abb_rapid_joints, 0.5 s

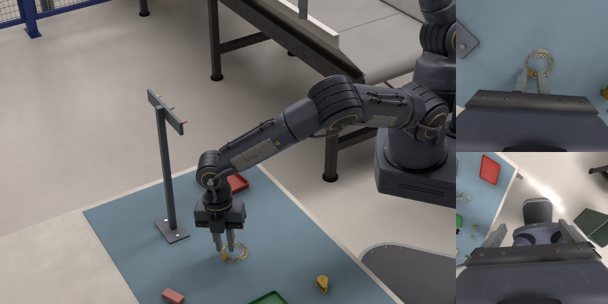R joints -51 32 -1 60 -13 104 49, 372 61 439, 0 0 -100, 0 -100 0, 110. L joints 57 45 26 76 -42 60 -96, 421 547 32, -8 -2 -100, -98 -19 8, 19. Torso joints 524. Camera -122 1706 1228, 33 -74 -59, -92 -38 -4
T_ROB_R: MoveAbsJ [-51.0,31.7,-0.7,60.2,-12.6,103.5,49.1], vmax, fine, tool0;
T_ROB_R: g_MoveTo 110.0;
T_ROB_L: MoveAbsJ [56.6,44.6,25.6,75.8,-41.6,60.3,-96.5], vmax, fine, tool0;
T_ROB_L: g_MoveTo 18.8;
Set_torso [524.2];

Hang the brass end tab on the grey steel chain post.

T_ROB_L: MoveAbsJ [56.8,45.7,26.0,76.1,-43.6,59.2,-102.1], vmax, fine, tool0;
